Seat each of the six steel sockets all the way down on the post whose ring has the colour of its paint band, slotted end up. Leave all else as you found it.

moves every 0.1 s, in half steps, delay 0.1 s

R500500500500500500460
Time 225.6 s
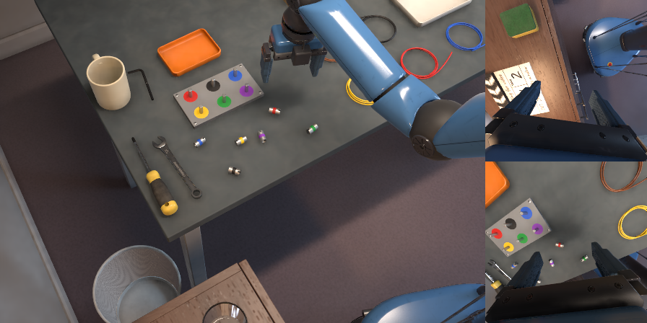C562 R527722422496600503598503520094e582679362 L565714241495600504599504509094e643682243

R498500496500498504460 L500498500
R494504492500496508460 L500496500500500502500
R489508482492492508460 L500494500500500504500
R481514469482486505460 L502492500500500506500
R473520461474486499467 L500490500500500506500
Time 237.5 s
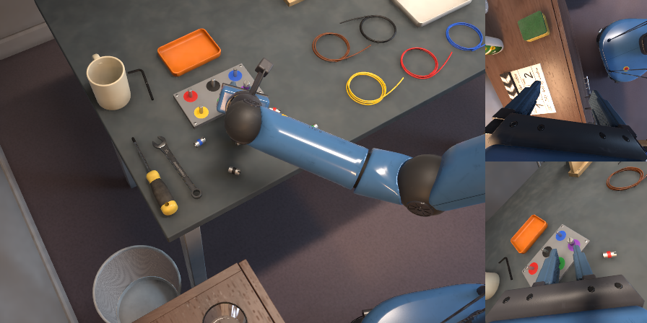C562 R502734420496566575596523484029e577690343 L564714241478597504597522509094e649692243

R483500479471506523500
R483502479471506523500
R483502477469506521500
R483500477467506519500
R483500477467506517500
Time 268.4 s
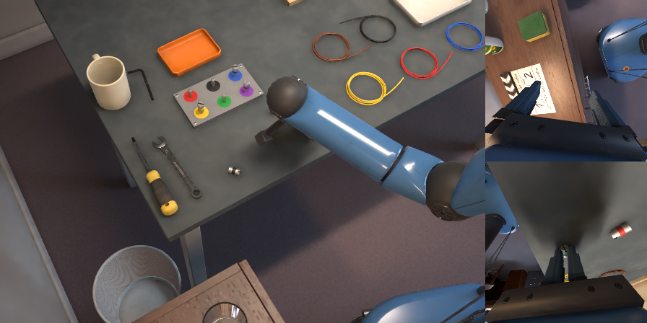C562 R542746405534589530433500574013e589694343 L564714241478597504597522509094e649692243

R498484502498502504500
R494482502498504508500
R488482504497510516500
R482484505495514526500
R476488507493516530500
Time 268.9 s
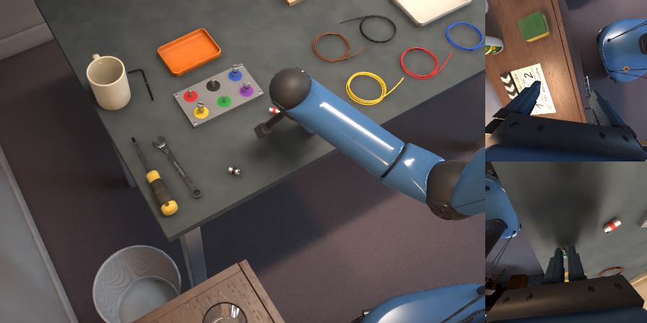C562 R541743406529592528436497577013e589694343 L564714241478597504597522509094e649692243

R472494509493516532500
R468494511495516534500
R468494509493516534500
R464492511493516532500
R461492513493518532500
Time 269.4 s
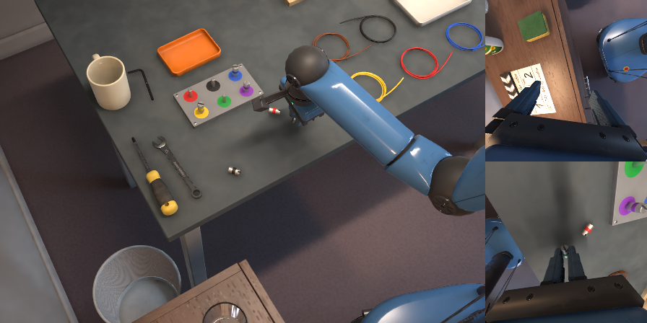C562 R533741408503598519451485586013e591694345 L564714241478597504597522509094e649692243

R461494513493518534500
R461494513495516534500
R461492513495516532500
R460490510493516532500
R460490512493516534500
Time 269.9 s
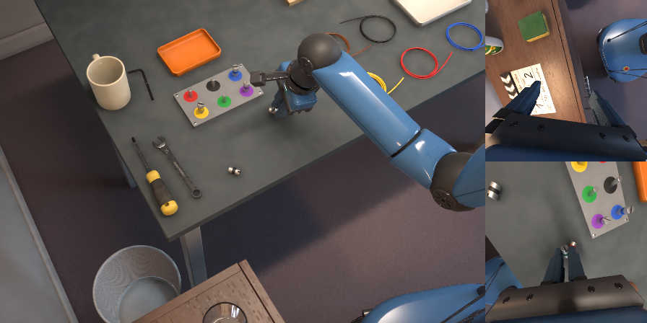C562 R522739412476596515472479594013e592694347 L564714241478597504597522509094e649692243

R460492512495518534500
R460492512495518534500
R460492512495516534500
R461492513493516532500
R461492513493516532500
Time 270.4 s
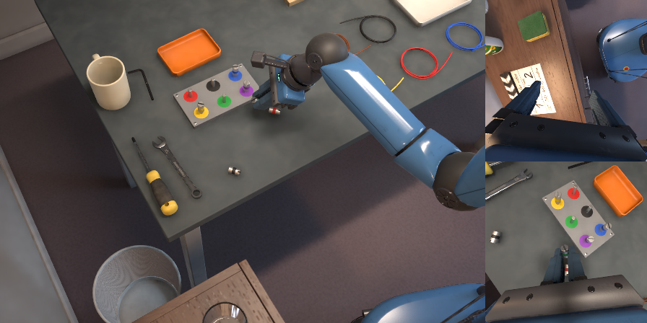C562 R511736415449585515494479598013e594695347 L564714241478597504597522509094e649692243

R461490513495516534500
R466492511495518534500
R468492511493518534500
R468492511493516532500
R470492511495516532500
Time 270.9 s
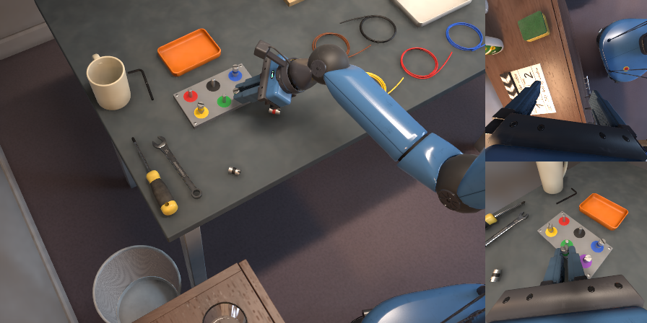C562 R500734418428567520516488598013e595695347 L564714241478597504597522509094e649692243

R474494507495516532500
R482500505495514528500
R486504505495512522500
R492506502497508514500
R498508500
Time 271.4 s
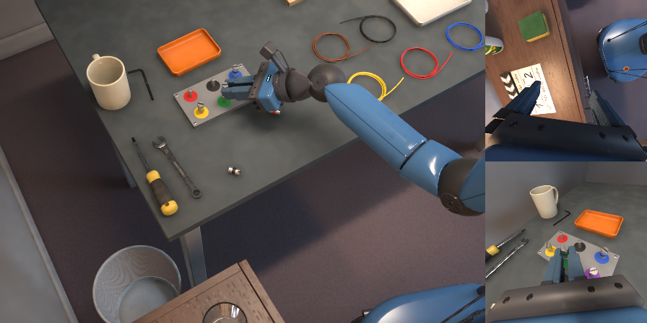C562 R494734421416547528531499595013e596695345 L564714241478597504597522509094e649692243

R500506500
R500502500
R500500500
hold
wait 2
R500502500
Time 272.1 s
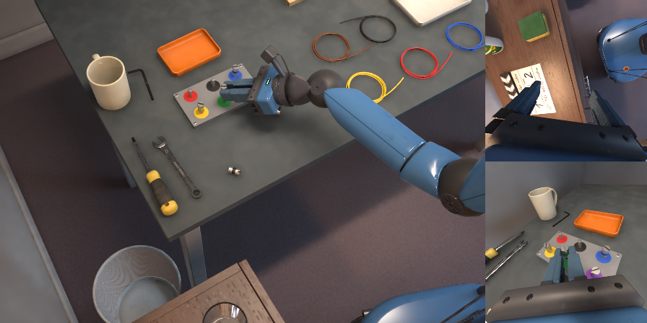C562 R493735421416545529532500595013e596695345 L564714241478597504597522509094e649692243

R500506500
R500508500
R500508500
R500508500
R500508500
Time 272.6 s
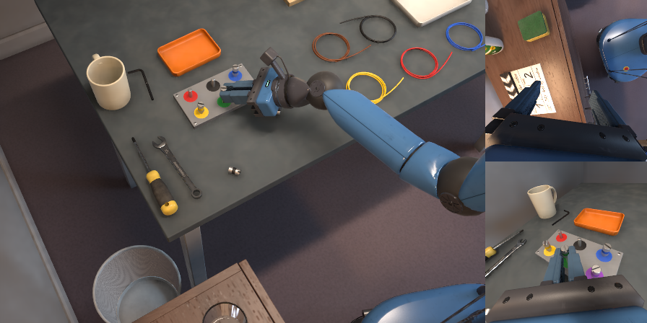C562 R493737421416545529532500595013e596695346 L564714241478597504597522509094e649692243

R502510500
R500514500
R500514500
R500510500
R500510500
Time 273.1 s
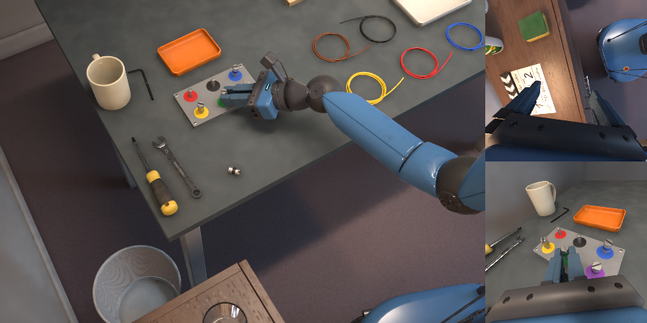C562 R493740421416546529532500595013e595695346 L564714241478597504597522509094e649692243

R500508500
R500508500
hold
R500508500
hold
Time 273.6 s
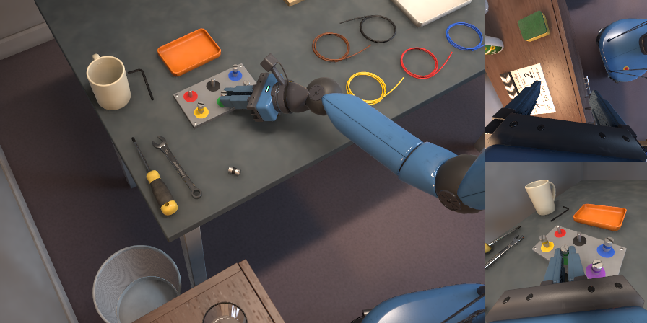C562 R493741421415545529532500595013e595695347 L564714240478597504597522509094e649692243

hold
R500504500498500500516
R500500500
R500500500500500498500
hold
hold
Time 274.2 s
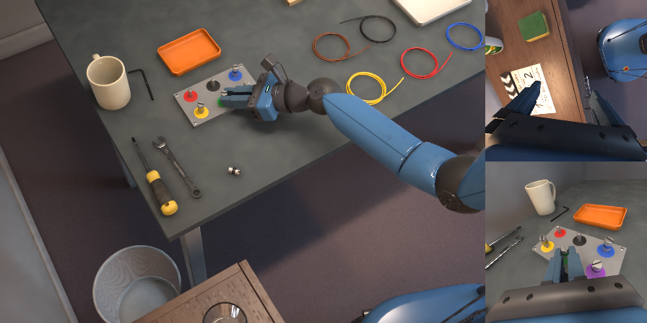C562 R493741421415545529532500595013e595695346 L564714241478597504597522509094e649692243

hold
hold
hold
R504484498
R508464498
R514442497
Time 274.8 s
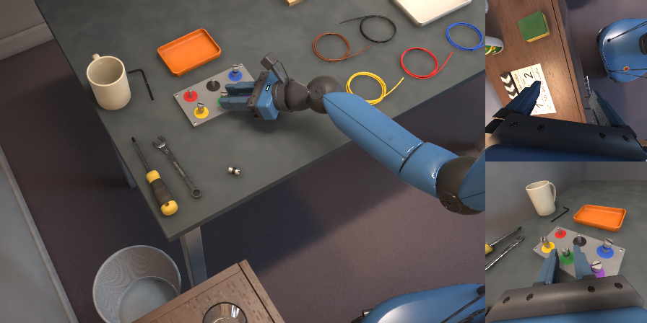C562 R494739421416545529532500595029e596695346 L564714241478597504597522509094e649692243

R520426495498500496500
R530420493496498492500
R536422493496496488500
R542436494497496486500
R544452494497496486500
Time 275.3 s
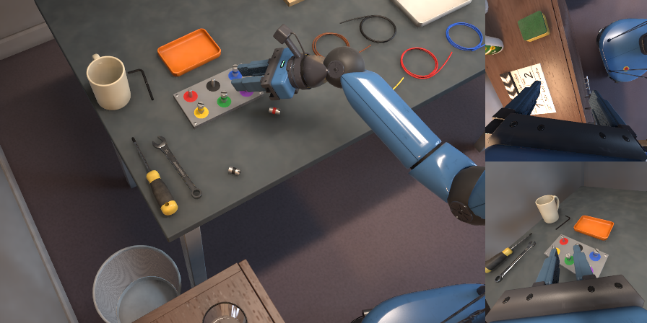C562 R502720419419552526531500595029e600697342 L564714241478597504597522509094e649692243

R546474494495496486500
R546496494495494484500
R548520492495494484500
R548538492495496484500
R546552494497496486500
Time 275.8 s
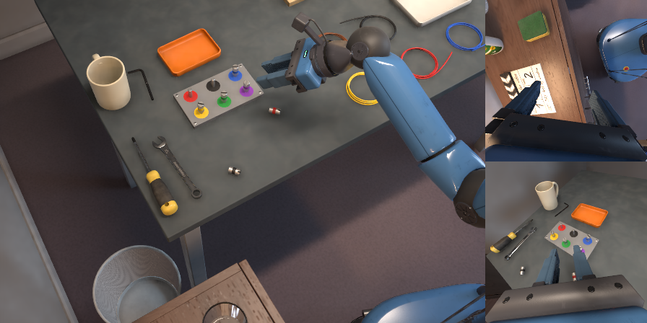C562 R515718417426564521527500596029e603697341 L564714241478597504597522509094e649692243

R542560494497496486500
R536568493495496486500
R528566495496496488500
R518558499498498492500
R508544500
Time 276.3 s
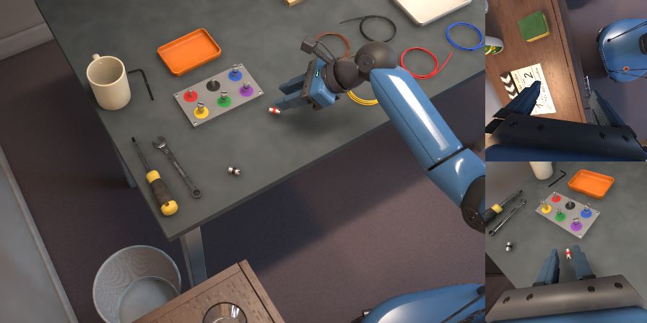C562 R524735415434573516523500597029e605698338 L564714241478597504597522509094e649692243

R504526498500500498500
R502510498
hold
hold
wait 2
R498502502
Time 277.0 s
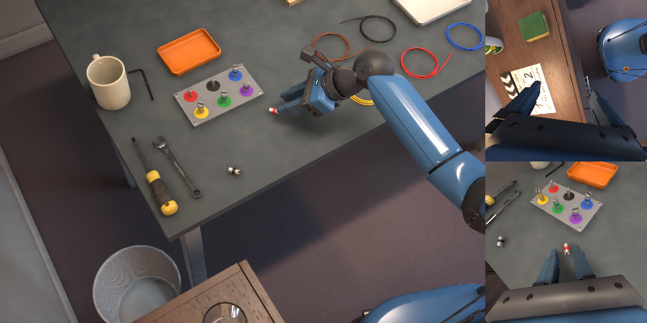C562 R525740415435574516523500597029e606698338 L564714241478597504597522509094e649692243

R496506502
R492508502
R490512502
R488514504
R488514504
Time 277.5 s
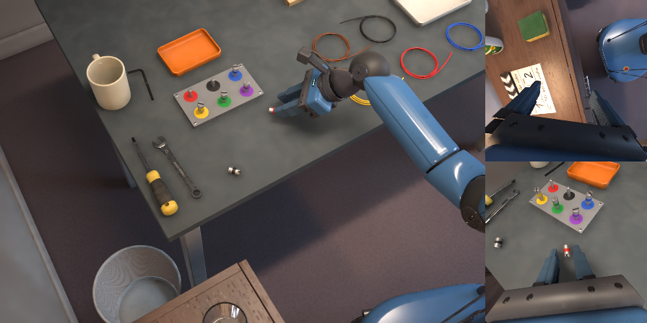C562 R523742416435574516523500597029e605698339 L564714241478597504597522509094e649692243

R488514504
R490512502
R492510502
R494506502
hold
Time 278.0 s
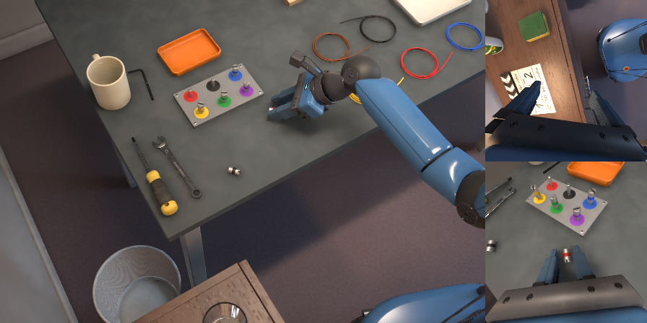C562 R520746416435574516523500597029e603697341 L564714241478597504597522509094e649692243

hold
hold
hold
R500500500498500500471
hold
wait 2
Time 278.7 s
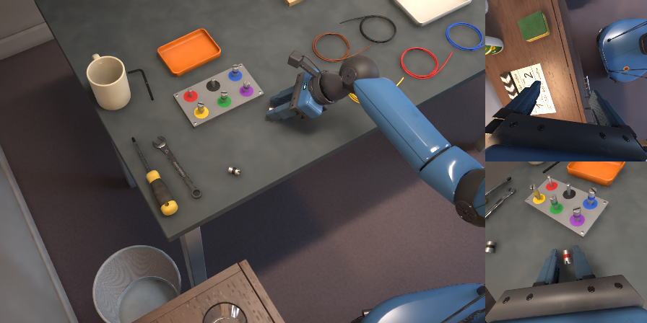C562 R520746416435574515523501597029e603697341 L564714241478597504597522509094e649692243

hold
hold
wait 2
R502492500
R500484500502498498500
R498474500504496496500
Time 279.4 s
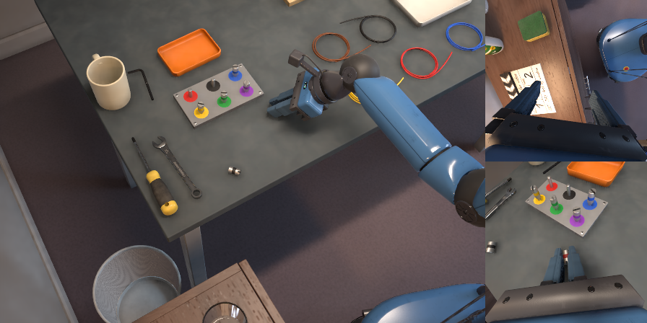C562 R520745417435574515523500597013e603697341 L564714241478597504597522509094e649692243

R496468500506492496500
R494466502512486492500
R490470502519480487500
R486478501521476485500
R482484503523474485500
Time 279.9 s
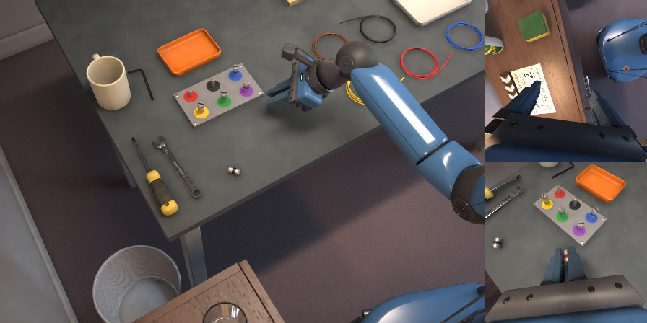C562 R518737417439578516510487599013e601697343 L564714241478597504597522509094e649692243

R480488503523474485500
R480494501523474485500
R478494503523474485500
R478494503523474485500
R478496503523474485500
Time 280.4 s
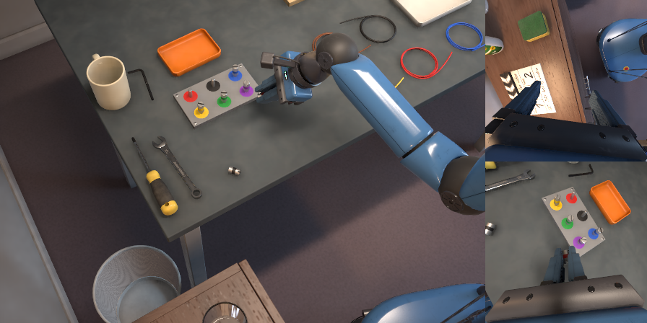C562 R512734418447582519482467593013e596695346 L564714241478597504597522509094e649692243

R476496503523474485500
R476494503523474485500
R476494503525474485500
R474496503523474483500
R474494505523474483500
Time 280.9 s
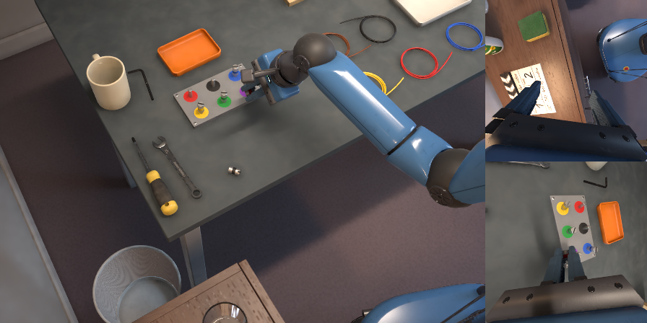C562 R506734418453585525457454578013e591694348 L564714241478597504597522509094e649692243

R474494505523474485500
R474494505523474487500
R474494503523474485500
R472494503525474485500
R472494505525474485500
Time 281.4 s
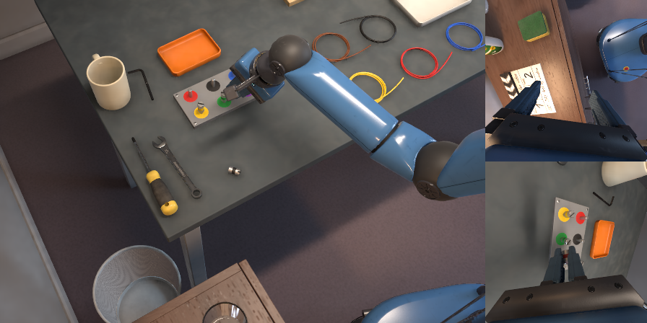C562 R498732420459585533431448550013e584691350 L564714241478597504597522509094e649692243

R474494503523474485500
R474492505523476485500
R474494503523474485500
R474494503523474485500
R474492503523474485500
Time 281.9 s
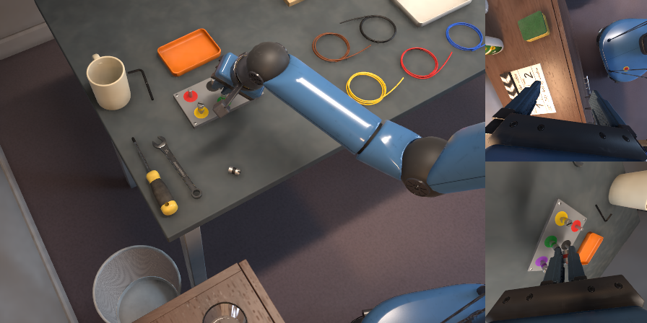C562 R491731421463583542415452519013e579689351 L564714241478597504597522509094e649692243

R476494503523474485500
R476496505525474485500
R474494505525474485500
R476494503523474485500
R478496501523474485500
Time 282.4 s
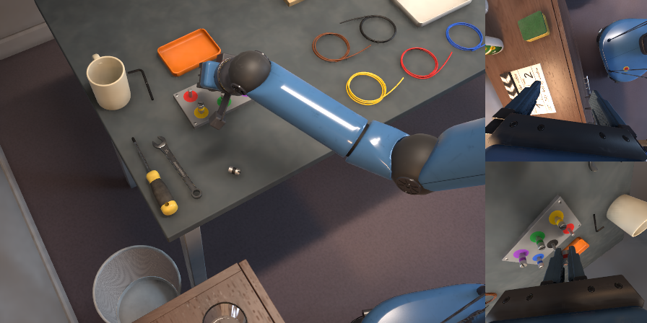C562 R483729422463578551407464487013e574687351 L564714241478597504597522509094e649692243

R478498503523474485500
R480502503523474485500
R480506503523474485500
R482510501523474485500
R484510501523476485500
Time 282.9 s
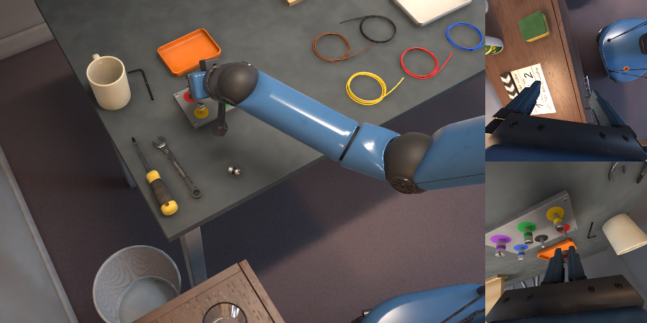C562 R477730423461572557410484458013e571685351 L564714241478597504597522509094e649692243

R488514502521478487500
R492516502516482491500
R496518500510490494500
R498516500504496498500
R498508500
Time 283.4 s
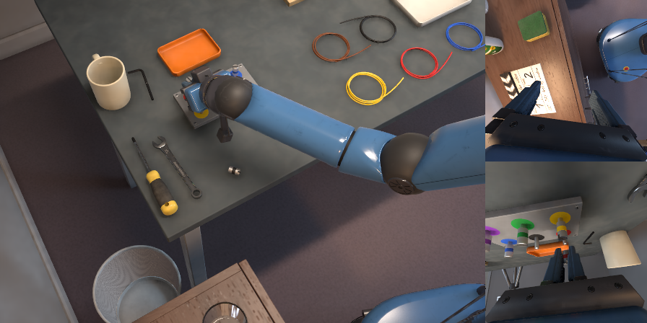C562 R475735423458567561417500444013e570685350 L564714241478597504597522509094e649692243

R500504500
hold
hold
R502498500
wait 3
R500502500
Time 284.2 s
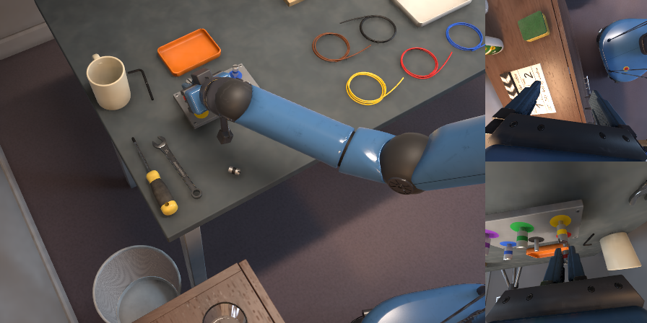C562 R475736423458567561418500443013e570685350 L564714241478597504597522509094e649692243

R500504500
R500506500
R500508500
R502508500
R502508500
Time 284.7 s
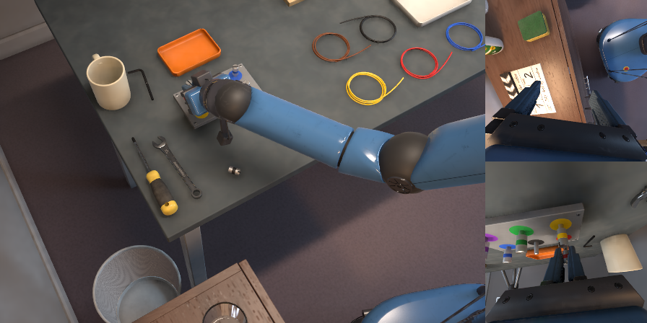C562 R475737423458567561418500443013e569685350 L564714241478597504597522509094e649692243

R500510500
R500512500500500498500
R500510500
R502510500
R502510500
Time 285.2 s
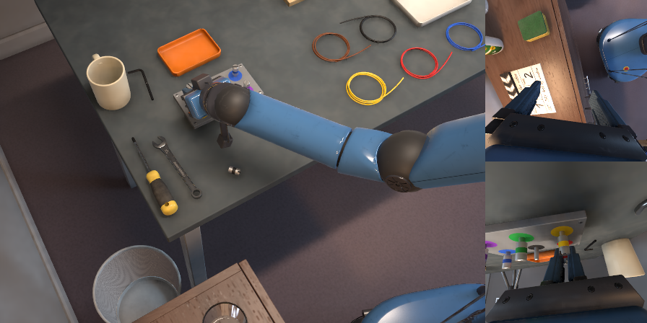C562 R475740423458567561418500443013e568684351 L564714241478597504597522509094e649692243

R500510500
R500508500
R502506500
R502508500
hold
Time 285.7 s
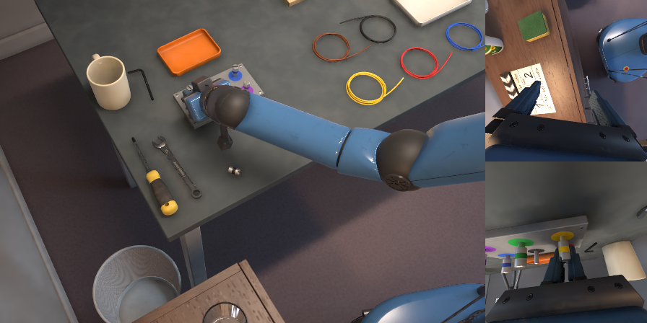C562 R475742423458567561418500443013e568684351 L564714240478597504597522509094e649692243

hold
R502504500498500500516
R500500500
hold
hold
hold
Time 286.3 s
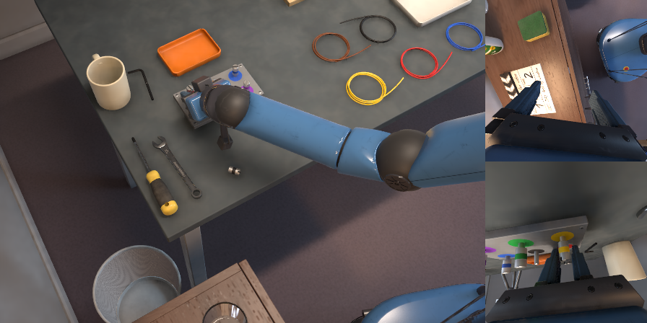C562 R475742423458567561418500443029e568684351 L564714241478597504597522509094e649692243

hold
hold
R502492498
R504482494
R508472488500498500500
R513466482500494498500
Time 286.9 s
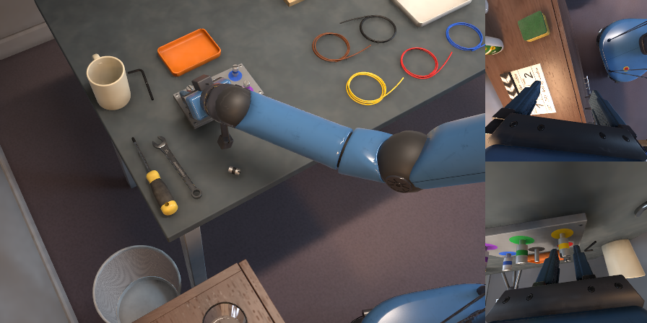C562 R475740423458567561418500443029e569685350 L564714241478597504597522509094e649692243

R519464471500488498500
R526468459498482498500
R532476449498478498500
R534486443498478498500
R538494439498476496500
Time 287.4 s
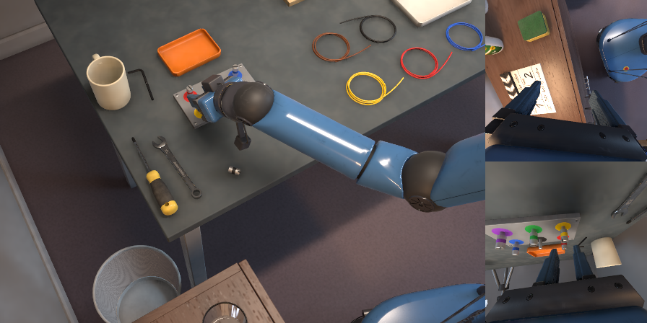C562 R481732413452569554426501433029e580691344 L564714241478597504597522509094e649692243

R538500435498476496500
R541504433498476498500
R541508433498476498500
R541512433496476496500
R540514435496476496500
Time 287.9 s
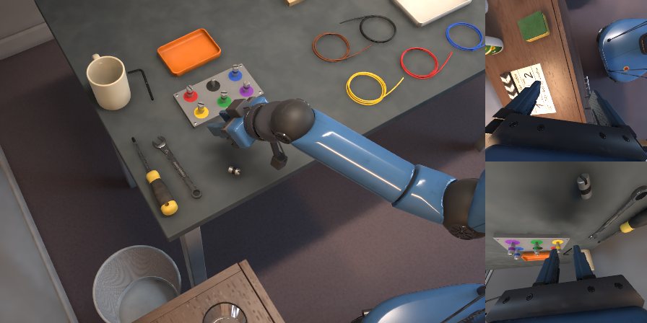C562 R492732396443571541443501418029e597697335 L564714241478597504597522509094e649692243

R538516439498476498500
R534518443498476498500
R528518455498480498500
R521520467498482498500
R513520478498488498500
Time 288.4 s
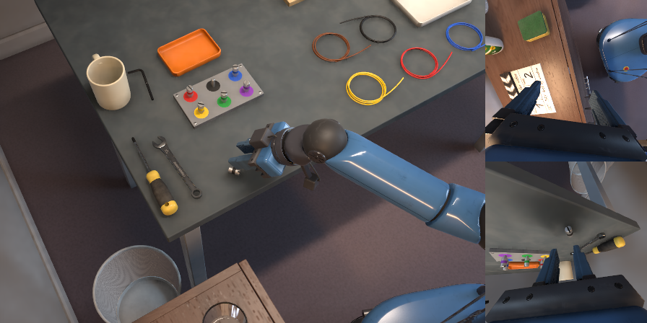C562 R501736381438573528460501408029e610699329 L564714241478597504597522509094e649692243

R506516490498494498500
R502510496
R500504500
R500502500
hold
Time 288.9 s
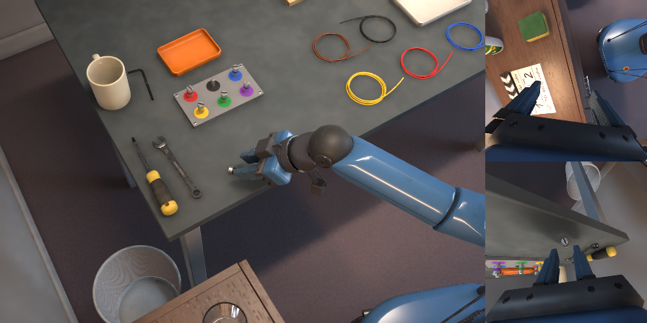C562 R503740377437574522468500405029e612699328 L564714241478597504597522509094e649692243

hold
R500502500
R496504502
R492508504
R490512504
R488514504
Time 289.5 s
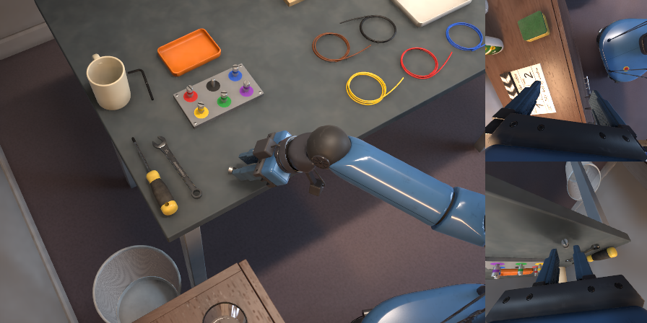C562 R503740377437574522467500405029e611699328 L564714241478597504597522509094e649692243

R488514504
R490514504
R490512504
R492508504
R494506502
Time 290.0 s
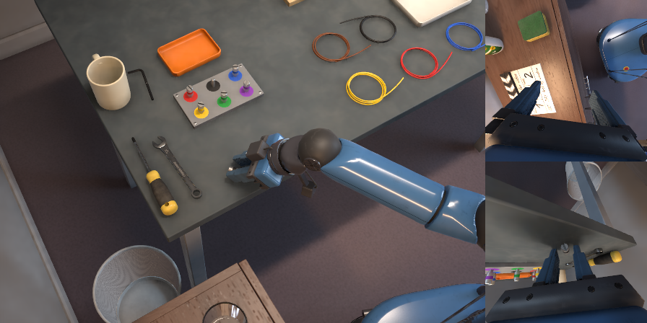C562 R499745378437574522467500405029e608699330 L564714241478597504597522509094e649692243

hold
hold
hold
R502500500500500500471
hold
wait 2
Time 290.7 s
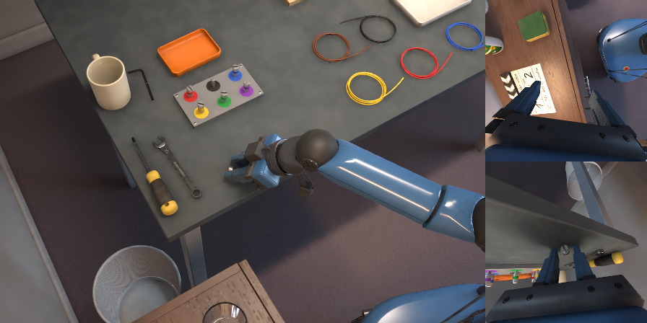C562 R499746378437574522467500405029e607699330 L564714241478597504597522509094e649692243

hold
hold
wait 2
R500492500
R500484500
R500476502502498498500
